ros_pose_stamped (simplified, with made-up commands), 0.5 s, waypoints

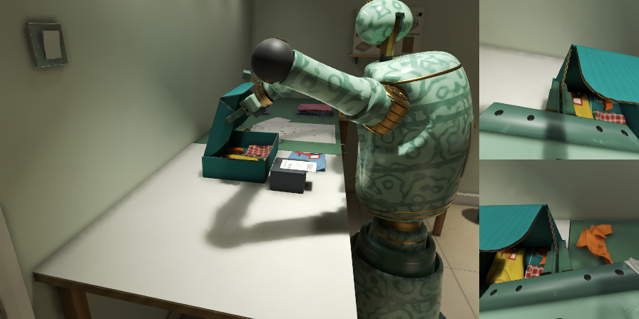R 630 -159 1002, 76 30 -57, 42 -90 9, 2. L 561 174 1001, 80 12 -59, 13 -99 -2, 2. Base. Camera 92 1106 1266, 40 -84 -37, -91 -42 0
right_pose: {position: {x: 0.6300, y: -0.1595, z: 1.0021}, orientation: {x: -0.861, y: -0.212, z: -0.459, w: 0.063}}
right_gripper: {position: 0.0023}
left_pose: {position: {x: 0.5608, y: 0.1743, z: 1.0013}, orientation: {x: -0.891, y: -0.052, z: -0.448, w: 0.039}}
left_gripper: {position: 0.0023}
base: {forward: 0.0000, left: 0.0000, turn_left: 0.000}

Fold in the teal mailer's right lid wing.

right_pose: {position: {x: 0.6183, y: -0.1440, z: 0.9937}, orientation: {x: -0.869, y: -0.073, z: -0.489, w: 0.035}}
right_gripper: {position: 0.0000}
left_pose: {position: {x: 0.5552, y: 0.1625, z: 0.9938}, orientation: {x: -0.871, y: -0.131, z: -0.469, w: 0.055}}
left_gripper: {position: 0.0000}
base: {forward: 0.0000, left: -0.0001, turn_left: 0.000}
